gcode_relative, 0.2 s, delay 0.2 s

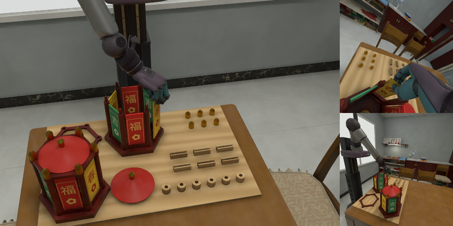R 492 22 999, -1 3 -100, 41 91 2, 0, tips 17 43 121, 22 58 123, 4 57 121, -10 40 66, -21 39 60. Base. Camera 1427 -115 1756, -74 15 -65, 19 98 0

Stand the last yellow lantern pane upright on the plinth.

G91 G1 X-2.5 Y-6.5 Z-4.2 A0.4 B0.7 C0.5 S0.0
